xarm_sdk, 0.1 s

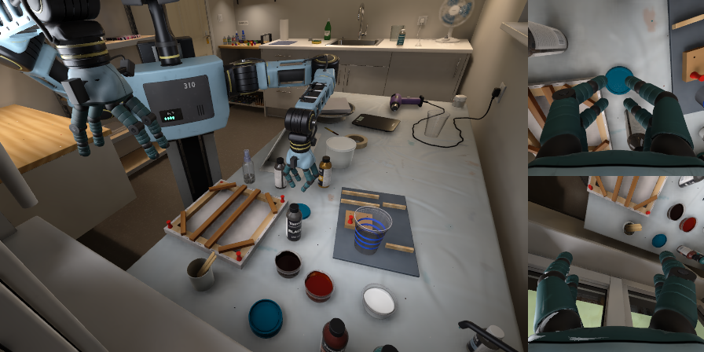R 509 -123 407, 0 0 -100, 50 87 0, 112, tips 19 -66 131, 19 66 131, -19 66 131, -19 -66 131. L 386 299 109, -5 6 -100, 84 54 0, 22, tips 18 19 131, 19 -19 131, -19 -19 131, -19 19 131. Base. Camera 972 -19 602, -78 26 -57, 35 93 -6
right.set_servo_cartesian([509.2, -122.9, 407.0, -179.9, 0.2, 150.0])
right.set_gripper_position(850)
right.move_thumb(18.6, -65.9, 131.1)
right.move_index(18.6, 65.7, 131.2)
right.move_middle(-18.6, 65.7, 131.2)
right.move_ring(-18.6, -65.7, 131.2)
left.set_servo_cartesian([386.2, 299.3, 109.5, -179.8, -4.5, 122.9])
left.set_gripper_position(167)
left.move_thumb(18.1, 19.4, 131.2)
left.move_index(18.6, -18.8, 130.9)
left.move_middle(-18.6, -19.0, 131.0)
left.move_ring(-18.6, 19.1, 131.3)
base.move(0.0, 0.0, 0.0)

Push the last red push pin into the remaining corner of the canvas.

right.set_servo_cartesian([509.3, -122.5, 406.8, -179.9, 0.3, 150.0])
left.set_servo_cartesian([436.1, 341.6, 112.5, -179.7, -4.5, 129.9])
left.set_gripper_position(174)
left.move_thumb(18.1, 19.6, 131.2)
left.move_index(18.6, -19.6, 131.2)
left.move_middle(-18.6, -18.8, 131.1)
left.move_ring(-18.6, 18.7, 131.6)
base.move(0.1, 0.1, 0.0)
